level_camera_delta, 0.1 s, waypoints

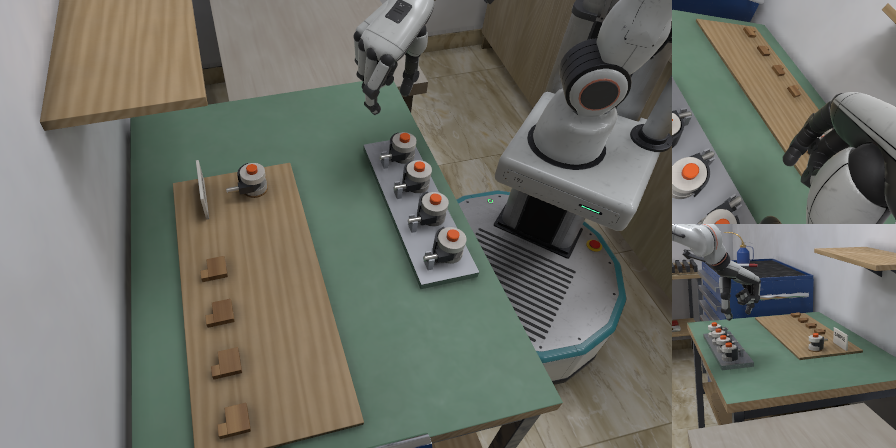R 102 652 863, -3 100 -3, -73 -4 -68, 41, tips 19 24 170, 22 110 172, 9 62 105, -14 57 93, -30 55 84. Base. Camera 827, -1 77 64, 100 1 0

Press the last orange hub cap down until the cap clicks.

R494501498499500500501t502500500i500500500m500500500r500500500l500501500 B500500500
